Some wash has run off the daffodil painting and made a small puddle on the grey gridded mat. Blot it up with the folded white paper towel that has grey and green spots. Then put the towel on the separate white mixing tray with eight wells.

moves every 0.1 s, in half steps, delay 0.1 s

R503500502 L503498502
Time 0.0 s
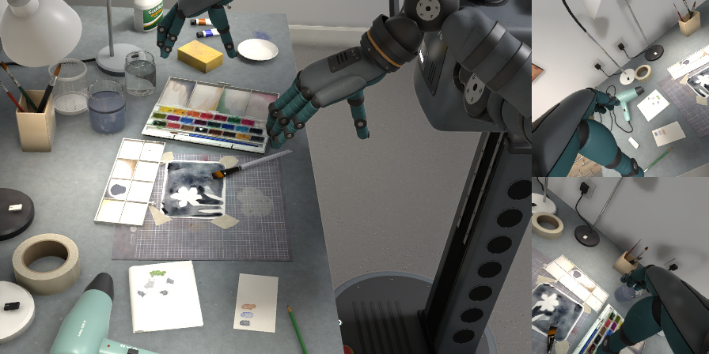C540 R485678545500600500400500492096t515488623i521606624m504606625r487607622l472604602e532651607 L531651456500600500600500508096t515512623i521394624m504394625r487393622l472396602e610631431

L502500501
L498502492502498501500
L493508481505494503500
L488516468506490506500
R502498501 L482526455507486507500
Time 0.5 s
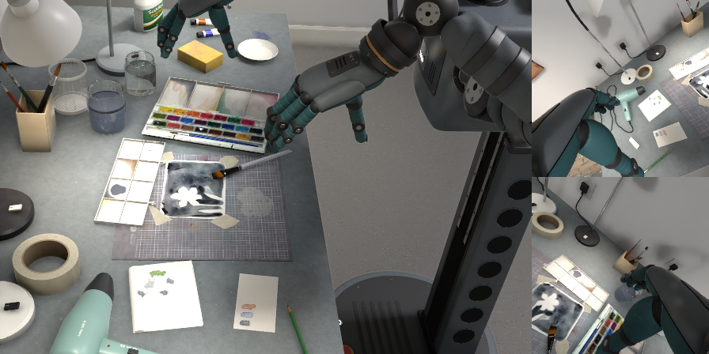C540 R485678545500600500400500492096t515488623i521606624m504606625r487607622l472604602e532651607 L529653453498600503599501511096t515512623i521394624m504394625r487393622l472396602e610635430

L477536447510484507500e493548486
L471548442511482505500
L465562444512482503500
L458578451511484502500
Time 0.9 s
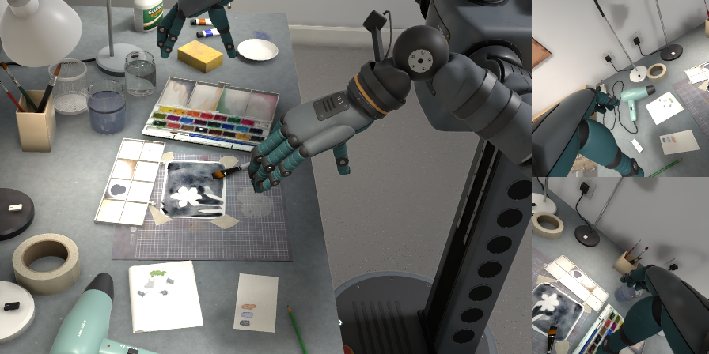C540 R485678544500600500400500492096t515488623i521606624m504606625r487607622l472604602e532651607 L524660442494599509598504522096t515512623i521394624m504394625r487393622l472396602e608644427

R501500503e501500498 L453590462509486501500e463578495
Re499502497 L449600476508488498500
L442602493504490498500
L437602511501494496500
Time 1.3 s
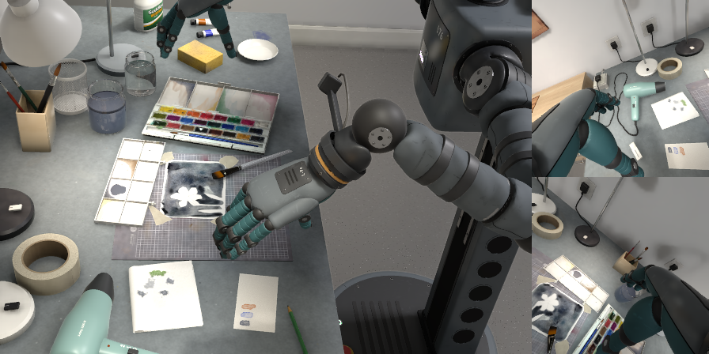C540 R485678544500600500400500492096t515488623i521606624m504606625r487607622l472604602e532651607 L513679433493598517595502532096t515512623i521394624m504394625r487393622l472396602e600661426

L433598533496500495500e431566524
L432590549492504495500e430556530
L434578560491508496500e429548535
L440564566488510497500e431542539
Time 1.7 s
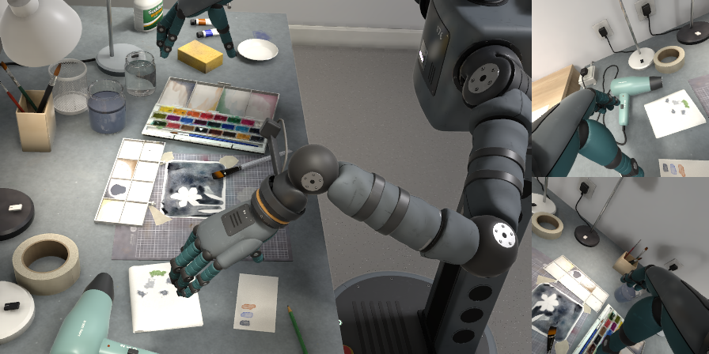C540 R485678544500600500400500492096t515488623i521606624m504606625r487607622l472604602e532651607 L498701439497599515594498533096t515512623i521394624m504394625r487393622l472396602e586676431

L446550567486510500500e436532539
L453536565486512500500e444524537
L460526557487512501500e454516534
L469516547489508502500
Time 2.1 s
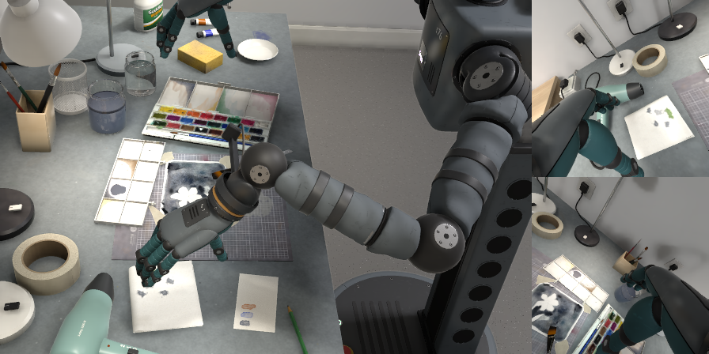C540 R485678545500600500400500492096t515488623i521606624m504606625r487607622l472604602e532651607 L486713453500600506597499526096t515512623i521394624m504394625r487393622l472396602e573683439

L479510536491506503500
L490504522
L499500509
hold
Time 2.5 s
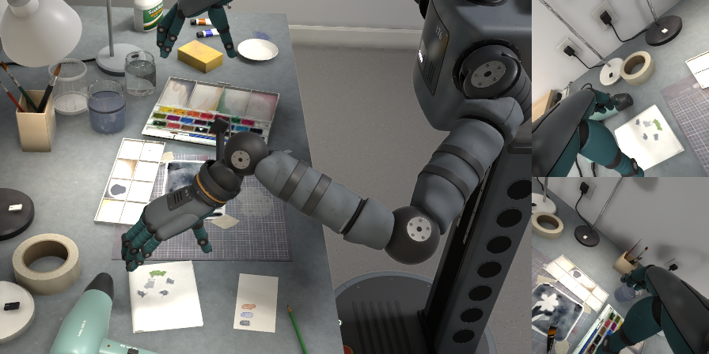C540 R485678545500600500400500492096t515488623i521606624m504606625r487607622l472604602e532651607 L480716460499600500598502521096t515512623i521394624m504394625r487393622l472396602e567685443

hold
L502498501
R504500505 L502500501t500498501i500502501m500502500r500502500l500501501
R512500515 L502510504500502500500t500493501i500507501m500508500r500508500l500505503
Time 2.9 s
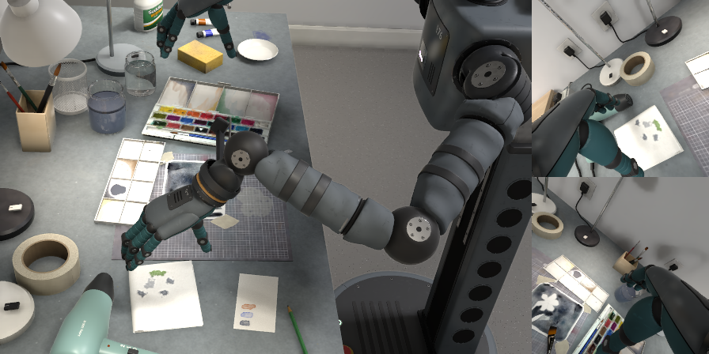C540 R485678544500600500400500492096t515488623i521606624m504606625r487607622l472604602e532651607 L480716460498600500598502521096t515512623i521394624m504394625r487393622l472396602e567685444

R522500531 L502520504t500489501i500511501m500512500r500512500l500508504
R534498551 L503526502t500487500i500513500m500512500r500512500l501508504
R542498564 L503528502t500488500i500511500m500512500r500512500l501508504
R548500570 L503528502t500488500i500511500m500512500r500512500l500508503
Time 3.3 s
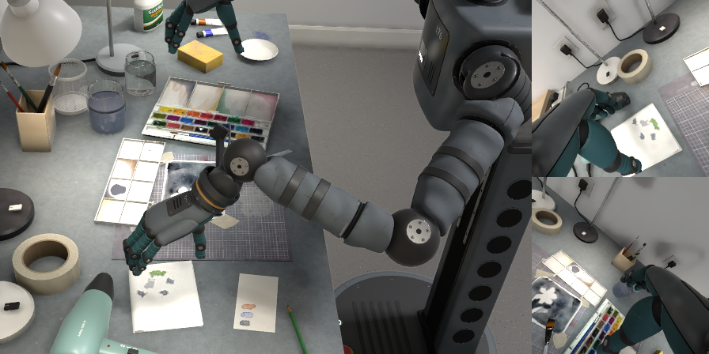C540 R489678551500600500400500492096t515488623i521606624m504606625r487607622l472604602e534651614 L480720460499600500598501520080t515500624i521407626m504406625r488405622l472403606e568686444

R549500571 L502528501t500486500i500512500m500512500r500512500l500509502
R544500565 L502528501t500487500i500511500m500512500r500512500l500512501
R537500553 L502528501t500498500i500501500m500501500r500505500
R528500538 L502526501t501485498i500508499m500504499r500505500l500508500
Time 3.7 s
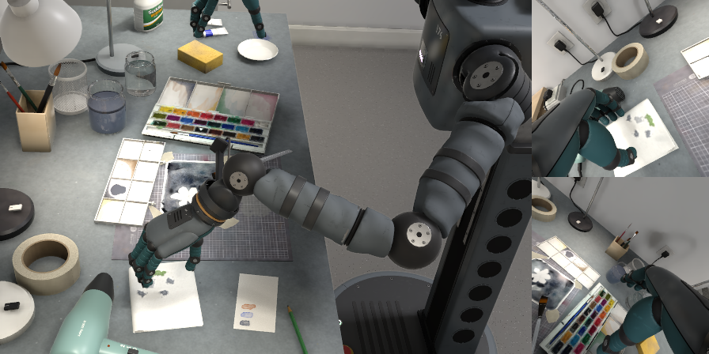C540 R499678565500600500400500492096t515488623i521606624m504606625r487607622l472604602e543653628 L480726460498600500598502520048t515484624i521421625m504421625r488421622l473416610e569688445

R518500524 L502520501t500499500i500505500m500504500r500503500l500501500
R508498513 L502512501t500498500r500503500l500503500
R504498505 Lt500497500i500502500m500501500
Lt501480496i500510498m500504499r500501500
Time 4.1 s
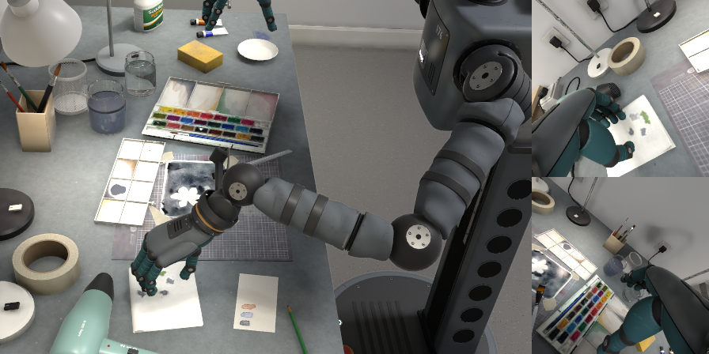C540 R503678571500600500400500492096t515488623i521606624m504606625r487607622l472604602e548653633 L480731461499600500598501520038t515479624i521427625m504425625r488425622l472422609e569690445

Lt500501500i500499500m500501500
hold
hold
L504498501
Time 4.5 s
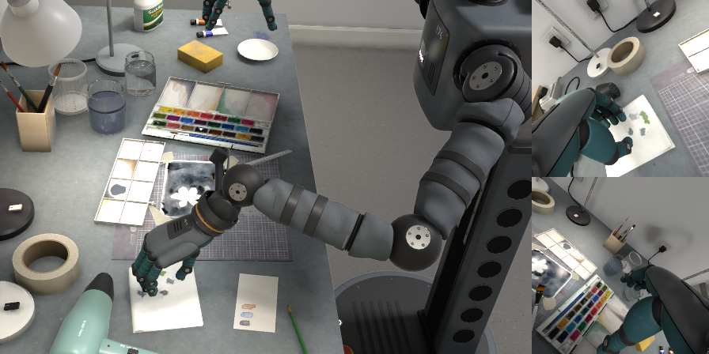C540 R503678571500600500400500492096t515488623i521606624m504606625r487607622l472604602e548653633 L480731461498600500598502520032t516475624i521428625m504427625r488426622l472424609e569690445

R504500501 L504496501
hold
hold
R502498501
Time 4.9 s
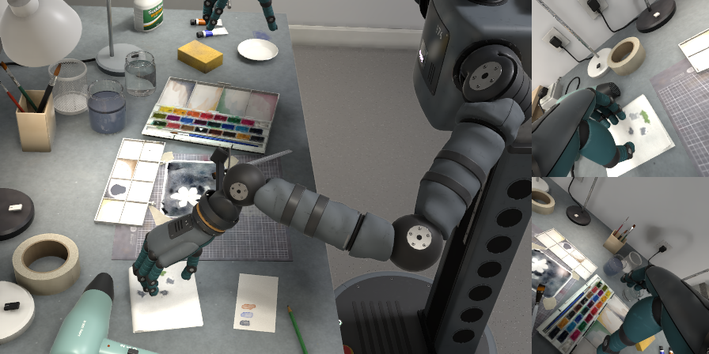C540 R503678571500600500400500492096t515488623i521606624m504606625r487607622l472604602e548653633 L481731461498600500598502520037t515479624i521427625m504427625r488426622l472424609e570690445

hold
L502504501
L502516501
L500524500
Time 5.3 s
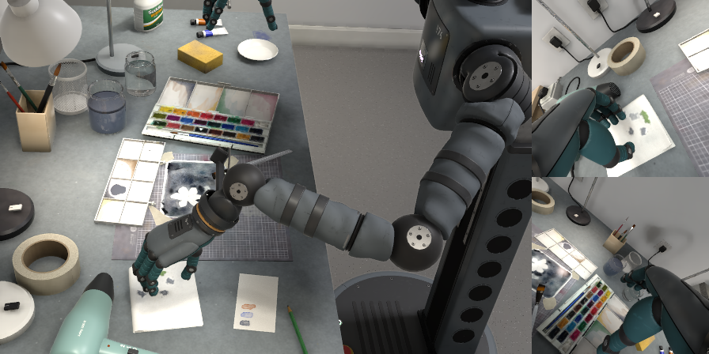C540 R503678571500600500400500492096t515488623i521606624m504606625r487607622l472604602e548653633 L480732461498600500598502520037t515479624i521427625m504427625r488426622l472424609e570691445

L501522498
L503516499499498502500
L503512499
L502510501500500500500
